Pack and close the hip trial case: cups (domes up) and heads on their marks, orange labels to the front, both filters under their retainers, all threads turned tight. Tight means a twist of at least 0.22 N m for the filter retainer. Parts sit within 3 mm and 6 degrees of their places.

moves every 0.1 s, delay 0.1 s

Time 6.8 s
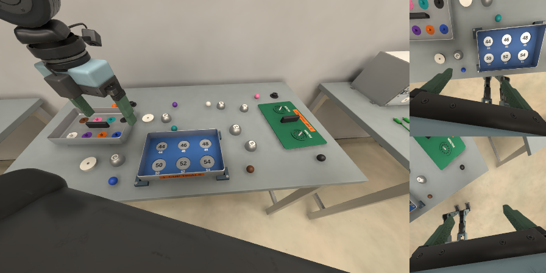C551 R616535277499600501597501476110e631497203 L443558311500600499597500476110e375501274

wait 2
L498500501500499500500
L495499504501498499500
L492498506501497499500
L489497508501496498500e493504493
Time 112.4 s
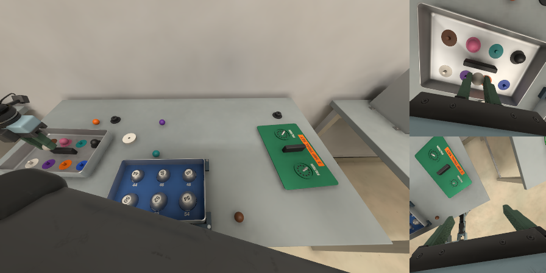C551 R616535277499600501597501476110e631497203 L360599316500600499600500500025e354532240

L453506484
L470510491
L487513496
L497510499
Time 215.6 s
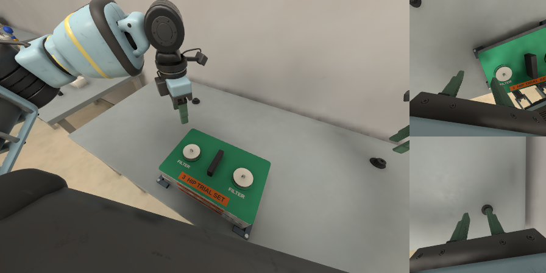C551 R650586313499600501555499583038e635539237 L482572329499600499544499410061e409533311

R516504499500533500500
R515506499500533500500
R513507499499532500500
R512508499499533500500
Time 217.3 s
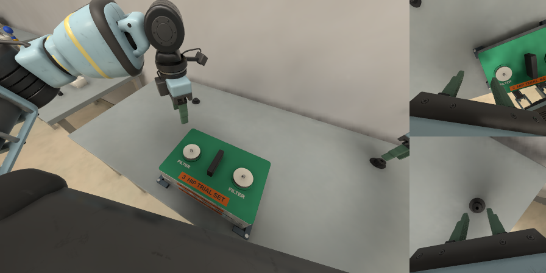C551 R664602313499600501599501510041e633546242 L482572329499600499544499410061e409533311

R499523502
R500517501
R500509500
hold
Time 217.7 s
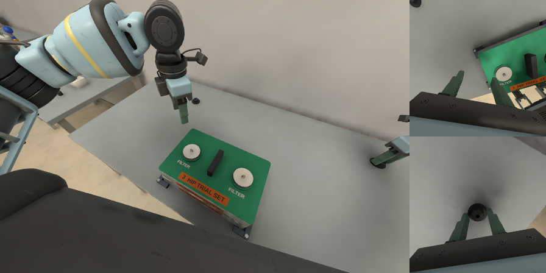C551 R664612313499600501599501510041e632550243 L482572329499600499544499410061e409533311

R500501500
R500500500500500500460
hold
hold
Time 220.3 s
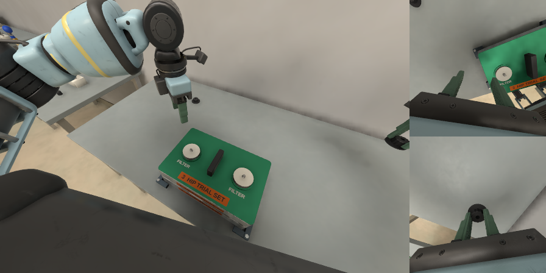C551 R631572307500600499475501597026e637534232 L482571329499600499544499410061e409532311

R470500494500455500500
R470501494500455500500
R470500495499455501500e499499502
R469500495499454501500e498497504
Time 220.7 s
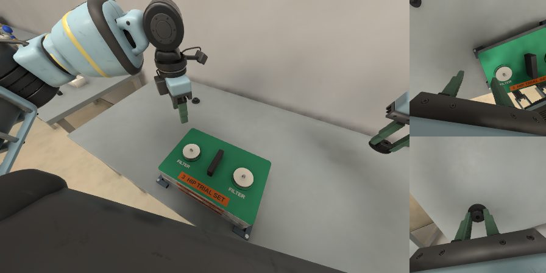C551 R618573304502600499419502559026e637535232 L482571329499600499544499410061e409532311

R469500495499454501500
R470501494499454500500
R470500495499455500500
R469499495499455501500
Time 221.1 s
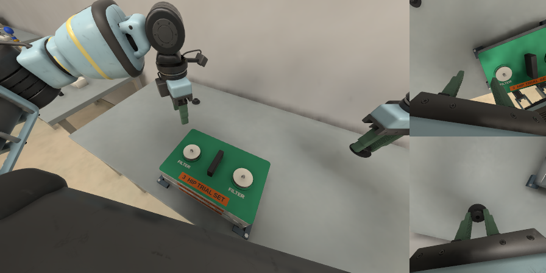C551 R604574302502600499400502493026e636536235 L482573330499600499544499410061e409533311

R470500494499454501500
R470500495500454501500e496498509
R470500495500455501500e495496510
R470500494499455500500
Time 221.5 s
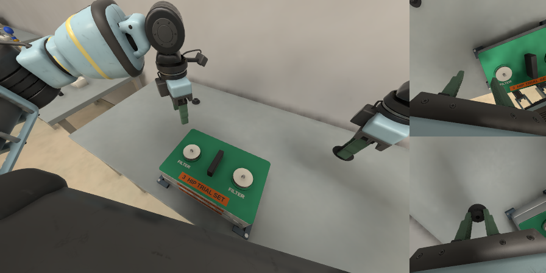C551 R591574299502600500428501430026e635536239 L482573330499600499544499410061e409533311

R469500494499454500500
R469500495499454500500
R470499495499454501500
R470500494499455501500
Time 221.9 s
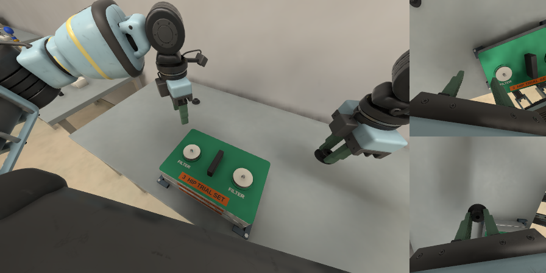C551 R577574297502600500490501401026e631537245 L482573330499600499544499410061e409533311

R470500494500454500500e489499517
R470500495500454500500e487497518
R469500494499455500500
R469500494499455501500
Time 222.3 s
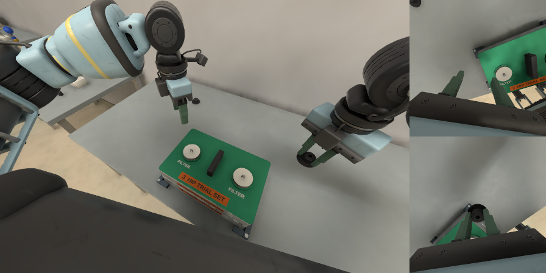C551 R564574294501600501556500417026e626536253 L482573330499600499544499410061e409533311

R470500494499454501500e486495517
R470500495500454500500e483489518
R470500495500455500500e481494519
R469500494499454500500e480500520
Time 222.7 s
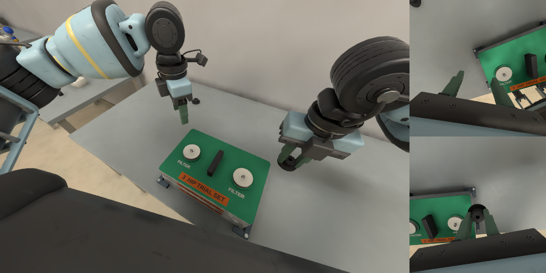C551 R551574292501600500596500471026e620534261 L482573329499600499544499410061e409533311

R470499495500455500500e480502519 L500500500
R470500494500454500500e478502519
R471500494500455500500e477502518
R473502495499456500500e479504516
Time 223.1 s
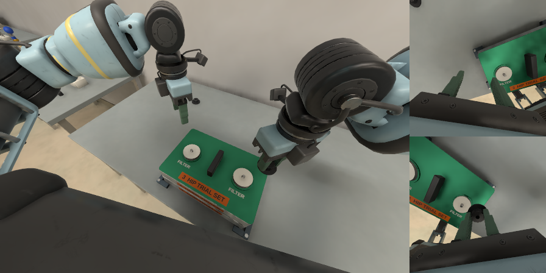C551 R538574289501600500592499539026e610535269 L482573329499600499544499410061e409533311

R477505496499461500500
R485511497500476500500
R491514498500490500500
R497510499
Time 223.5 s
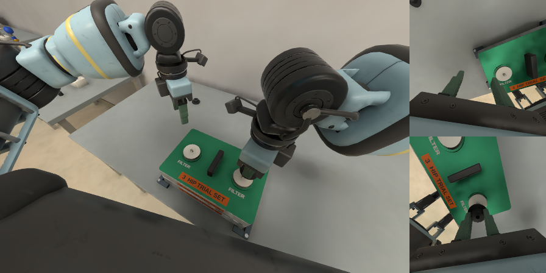C551 R528577287501600500559500581026e602537275 L482573329499600499544499410061e409533311

R499504500
hold
hold
R501506502
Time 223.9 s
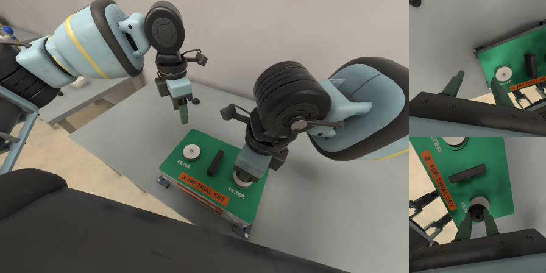C551 R527579287501600499557500582026e601539275 L482573329499600499544499410061e409533311

R502512504
R502514503
R501513501
R500511500
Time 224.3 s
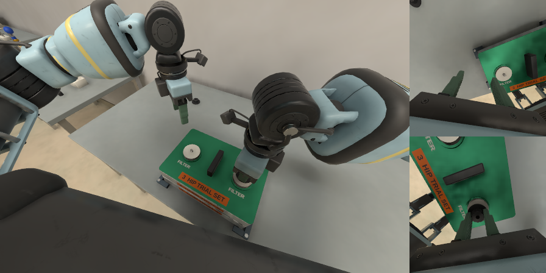C551 R528584288501600499557500582026e602541275 L482573329499600499544499410061e409533311

R500509500
hold
hold
R500501500500521500500
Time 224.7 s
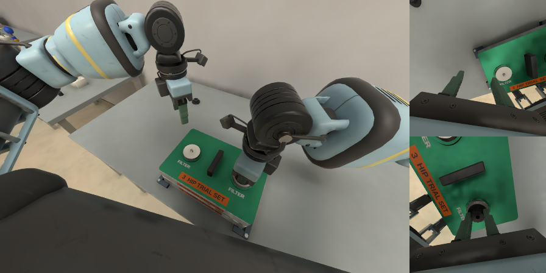C551 R528587288501600500557500582026e602543275 L482573329499600499544499410061e409533311

R500501500501543501500
R500501500501552501500e502497499
R500501500500552500500
R500501500500551500500
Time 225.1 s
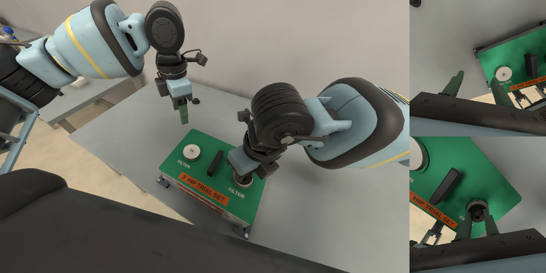C551 R528587288500600500594500535026e602543275 L482573329499600499544499410061e409533311

R500501500500551500500
R500501500500552500500e500498500
R500501500500553500500
R500501500500551501500
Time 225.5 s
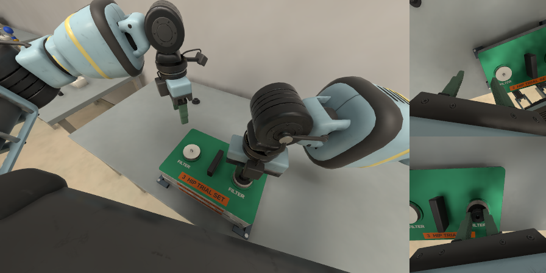C551 R528587288501600500592499460025e602542275 L482572329499600499544499410061e409533311

R500501500500551501500e501498499
R500501500500552500500
R500501500500552500500
R500501500500552501500
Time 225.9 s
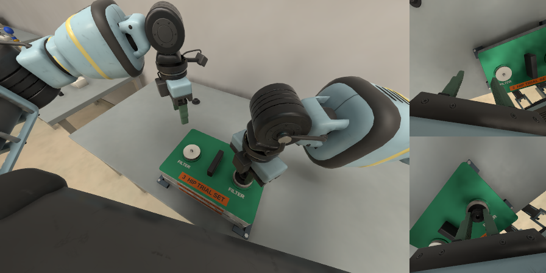C551 R528587288501600500537499407025e602542275 L482573330499600499544499410061e409533311

R500501499500551501500e502497499
R500501499500551500500
R500501500500551500500
R500501500501551500500
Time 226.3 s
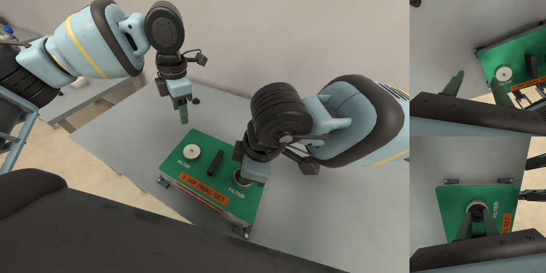C551 R528587288501600499462500408025e603540275 L482573329499600499544499410061e409533311

R500501500501552500500
R500501500500551500500e502496499
R500501500500551500500
R500501500501551500500
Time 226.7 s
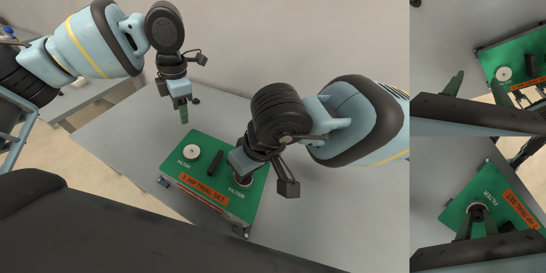C551 R528587288500600499412500452025e603540275 L482573329499600499544499410061e409533311

R500501500500552500500
R500501500500552500500e500496500
R500501500500552500500
R500501500500551500500
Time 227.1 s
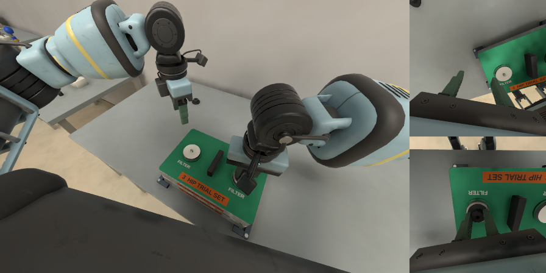C551 R528587288500600500407500537025e603538274 L482573329499600499544499410061e409533311

R500501499500551500500
R500502500500552500500
R500502500500548500500e500496500
R500501500500530500500
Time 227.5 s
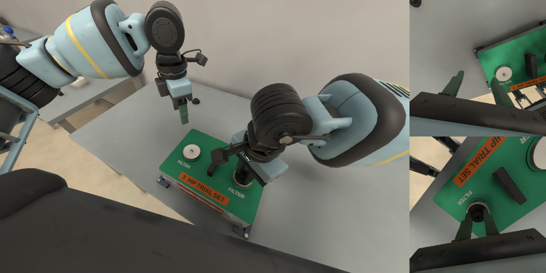C551 R528587288501600500458500591025e603538274 L482573329499600499544499410061e409533311

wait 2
R500501500500500500500
hold
R500501500500500500511
hold
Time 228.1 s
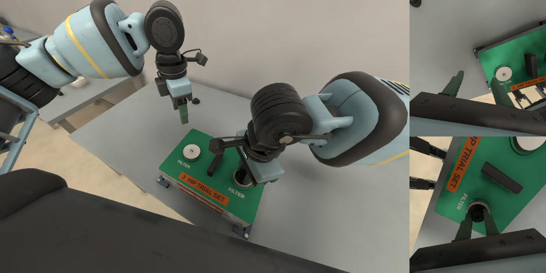C551 R528587288501600500476500597025e603536274 L482572329499600499544499410061e409533311

R500501500500499500500
hold
R500500500500496500500
R500500500500478500500
